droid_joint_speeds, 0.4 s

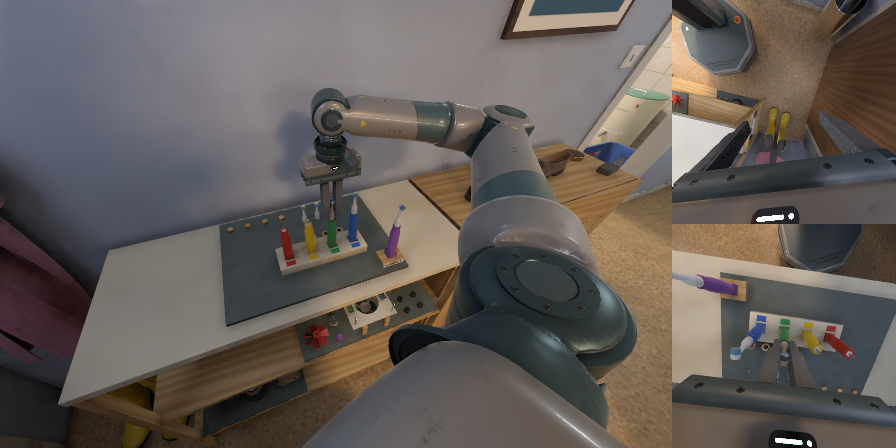R joints 82 71 -74 123 -88 98 -104, 474 -391 157, 0 0 -100, 40 91 0, 15. L joints -17 118 17 113 114 -77 29, 470 480 256, 0 0 -100, 0 100 0, 128. Torso joints 710. Base. Head -44 44. Camera 111 -56 599, 51 -50 -70, -70 -72 0

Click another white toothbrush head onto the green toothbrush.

[0.04, 0.00, 0.03, 0.01, 0.04, 0.05, 0.01, 1.00, 0.02, -0.01, -0.01, 0.01, -0.01, -0.01, 0.00, 0.00, 0.001, 0.000, 0.000, 0.000, 0.00, 0.00]
